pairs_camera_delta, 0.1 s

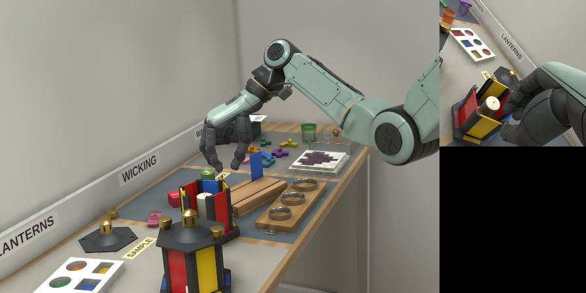R 15 36 1249, -1 96 28, -100 0 -7, 16, tips 19 38 148, 31 73 150, 8 73 150, -14 48 78. Base. Camera 562, -8 -95 -29

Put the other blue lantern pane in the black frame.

position x=+13 y=-15 z=+37 rotation rx=+1.1 ry=+8.2 rz=+2.3 thumb thumb_x=+0 thumb_y=+0 thumb_z=+0 index index_x=+0 index_y=+0 index_z=+0 middle middle_x=+0 middle_y=+0 middle_z=+0 ring ring_x=+0 ring_y=+0 ring_z=+1 | base forward=+0 left=+0 turn_left=+0.0
